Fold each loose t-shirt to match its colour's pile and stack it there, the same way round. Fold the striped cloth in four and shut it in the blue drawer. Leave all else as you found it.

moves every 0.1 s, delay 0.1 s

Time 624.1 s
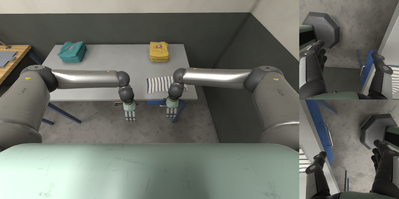C560 R535679331500600500499500400122t500429645i523569647m500569647r477569647e599579309 L471679326500600499501501600122t500570645i523431647m500431647r477431647e404579311 E500560

hold
hold
hold
hold
R501502497504500500500t500502500i500499500m500498500r500499500
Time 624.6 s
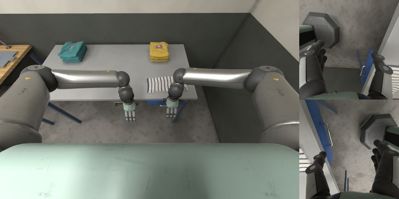C560 R535679331500600500499500400122t500429645i523569647m500569647r477569647e599579309 L471679326500600500501500600122t500570645i523431647m500431647r477431647e405579312 E500560

R501506495508500500500t500503500
R502508494511500500500t500511503i500494502m500494502r500494502
R503509494512500500500t500502500i500498500m500498500r500498500
R503511494513500500500t500502499i500496499m500496499r500496499
R502512495514500500500t500501498i500496499m500496499r500496499
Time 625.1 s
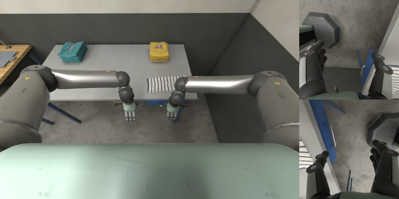C560 R536684329500598519499519402111t500435646i523564647m500564647r477565647e603583305 L471679326500600500501500600122t500570645i523431647m500431647r477431647e405579312 E500560

R502514495515500500500t500505499i500494500m500493500r500494500
R502514496516500500500t500508500i500495500r500492500
R502515495517500500500t500509500i500493500m500493500r500490500
R501516495518500501500t500508500i500491500m500491500r500489500e504505494
R500516495517500501500t500507500i500490500m500489500r500489500e492496508
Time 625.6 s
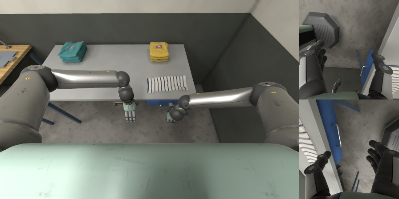C560 R537692328501588548499548412092t500444645i523555647m500554647r477552647e607589300 L471679326500600500501500600122t500570645i523431647m500431647r477431647e405579312 E500560

R501516496517500500500t500506500i500489500m500489500r500495500
R501512499514500500500t500506500i500489500m500490500r500495500
R501508501510500500500t500507500i500495500m500495500r500495500
R498508501508499501500t500508500i500495500m500496500e480506507
R496508500507499501500t500501500i500499500m500499500r500499500e495522491
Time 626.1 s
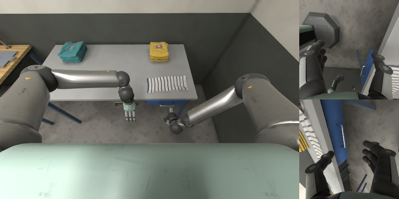C560 R538699328501575566499566425071t500453645i523542647m500542647r477543647e594588308 L471679326500600500501500600122t500570645i523431647m500431647r477431647e405579312 E500560

R500508499508500500500t500504500i500495500m500495500r500496500e503533480
R504509502510500500500t500500499i500497500m500497500r500497500e502542473
R505511504511500500500t500503500i500496500m500496500r500495500e494542473
R503512506513500499500t500506500i500495500m500495500r500495500e484536479
R500513510514500500500t500509500i500495500m500495500r500495500e477533482
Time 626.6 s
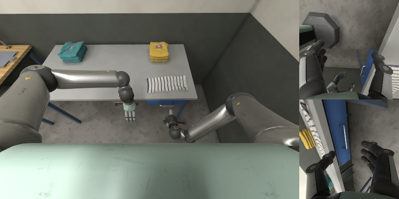C560 R538704331501562578499578438063t500456645i523537647m500537647r477538647e591607297 L471679326500600500501500600122t500570645i523431647m500431647r477431647e404579312 E500560

R499515512515500500500t500511500i500495500m500495500r500495500e477532480
R500514512514500500500t500505500i500495500m500495500r500495500e481530477
R501512511513499500500t500505500i500495500m500495500r500495500e485527474
R501511510512499500500t500505500i500495500m500496500r500495500e488524474
R501510508509500500500t500505500r500496500e490519477
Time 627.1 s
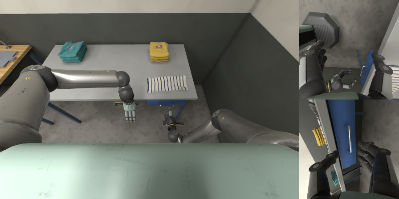C560 R539711338501541591500591459046t500466645i523530647m500530647r477531647e582622284 L471679326500600500501500600122t500570645i523431647m500431647r477431647e405579312 E500560

Rt500503499m500498499r500498499
R500501500501500500500t500501500m500499500r500499500
Rt500501500i500501500
Rt500502500i500500499r500499500
R501499500i500499500
R501501502501500500500t500501500i500499500
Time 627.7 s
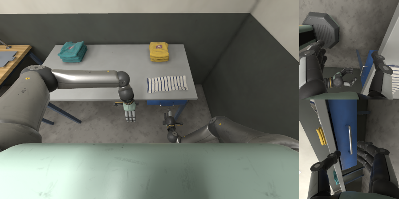C560 R539713339501538593500593462041t500469645i523528646m500528647r477529647e580625281 L471679326500600500501500600122t500570645i523431647m500431647r477431647e405579312 E500560

R501504504i500501500m500499500e499504493
R500506506501500500500t500504500i500499500m500497500r500498500e499506491
R501505507502500500500t500502500m500498500e497506492
R500506508502500500500t500503500i500498500e495506493
R500506509502500500500t500501500e494505493
